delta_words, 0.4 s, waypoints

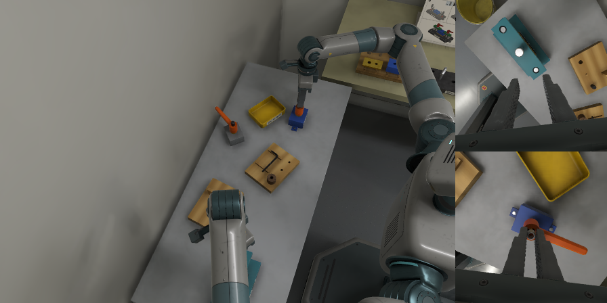R 205 1257 968, -4 100 -9, 11 9 99, 14. L -52 1049 338, 0 100 0, -62 0 79, 40. Camera 1370, -5 86 51, 100 6 0

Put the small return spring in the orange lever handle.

R left 1 down 12 near 1 close 2 L right 0
